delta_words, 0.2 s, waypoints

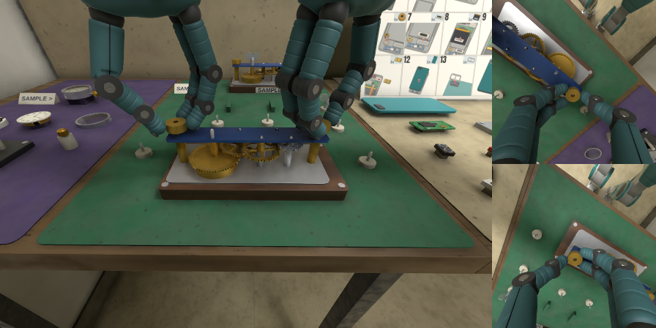R 81 90 205, 0 100 0, -84 0 -55, 17, tips 0 -18 146, 12 17 147, -12 15 147. L -78 90 204, 0 100 -1, -80 0 -60, 17, tips 0 18 146, 12 -17 147, -12 -16 146. Base. Head 0 37. Camera 168, 0 60 80, 100 0 0

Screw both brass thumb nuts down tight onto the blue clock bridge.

R left 1 away 1 ccw 51 open 5t500498500i500501500m500503500 L right 1 near 1 ccw 51 tipleft 1 open 4t500501500i500499500m500497500 B500500500 E502498
